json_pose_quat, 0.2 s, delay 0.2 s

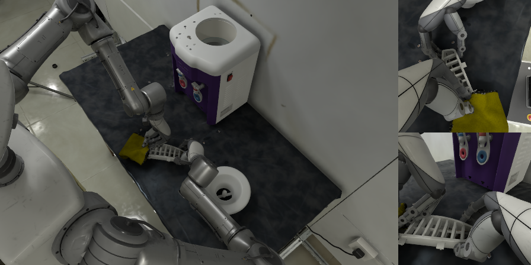R 481 -27 28, -21 53 -82, 93 36 0, 39, tips 14 22 134, 25 78 135, 7 75 135, -11 72 131. L 418 73 63, -55 32 -77, -42 69 59, 3, tips 16 -35 135, 24 -54 136, 8 -54 137, -11 -51 131. Base. Camera 100 -424 1088, 41 32 -85, 64 -77 1
{"right": {"position": [0.481, -0.027, 0.028], "rotation": [0.248, -0.538, -0.788, -0.170], "gripper": 0.039, "thumb": [0.014, 0.022, 0.134], "index": [0.025, 0.078, 0.135], "middle": [0.007, 0.075, 0.135], "ring": [-0.011, 0.072, 0.131]}, "left": {"position": [0.418, 0.073, 0.063], "rotation": [0.225, 0.301, -0.891, -0.254], "gripper": 0.003, "thumb": [0.016, -0.035, 0.135], "index": [0.024, -0.054, 0.136], "middle": [0.008, -0.054, 0.137], "ring": [-0.011, -0.051, 0.131]}, "base": [0.000, 0.000, 0.000]}

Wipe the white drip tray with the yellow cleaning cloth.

{"right": {"rotation": [0.247, -0.537, -0.788, -0.170], "gripper": 0.024, "thumb": [0.013, 0.040, 0.130], "index": [0.024, 0.067, 0.133], "middle": [0.006, 0.070, 0.133], "ring": [-0.011, 0.069, 0.131]}, "left": {"position": [0.418, 0.073, 0.056], "rotation": [0.224, 0.301, -0.892, -0.253], "gripper": 0.000, "thumb": [0.019, -0.058, 0.128], "index": [0.022, -0.042, 0.130], "middle": [0.006, -0.046, 0.133], "ring": [-0.011, -0.051, 0.132]}}
